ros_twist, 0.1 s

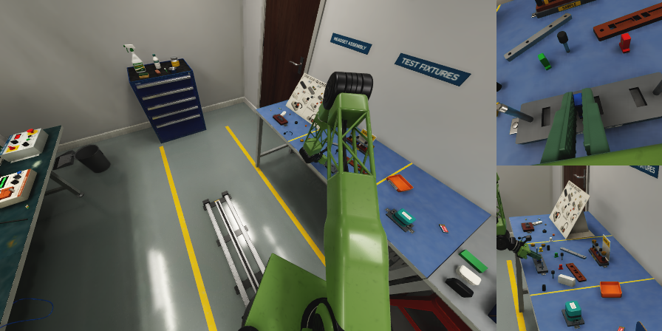R 971 110 31, 68 -48 -55, -58 -81 0, 10. Base. Camera 9 229 892, 58 29 -76, 45 -89 0

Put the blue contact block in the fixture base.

twist: {linear: {x: -0.003, y: 0.005, z: -0.029}, angular: {x: 0.00, y: 0.00, z: 0.00}}
gripper: {position: 0.000}
cmd_vel: {linear: {x: 0.000, y: 0.000}, angular: {z: 0.00}}
